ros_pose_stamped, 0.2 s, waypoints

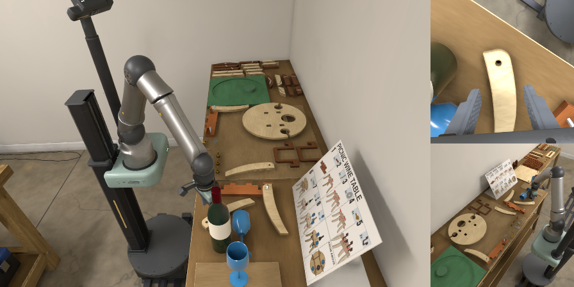R 385 -299 89, 1 2 -100, -60 80 1, 50. Base. Camera 501 -976 929, -8 78 -62, 100 4 -8
pose: {position: {x: 0.3847, y: -0.2990, z: 0.0888}, orientation: {x: -0.316, y: 0.949, z: 0.006, w: 0.008}}
gripper: {position: 0.0501}
base: {forward: 0.0000, left: 0.0000, turn_left: 0.000}

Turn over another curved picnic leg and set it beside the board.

pose: {position: {x: 0.3848, y: -0.2988, z: 0.0578}, orientation: {x: -0.353, y: 0.936, z: -0.001, w: 0.001}}
base: {forward: 0.0000, left: 0.0001, turn_left: 0.000}
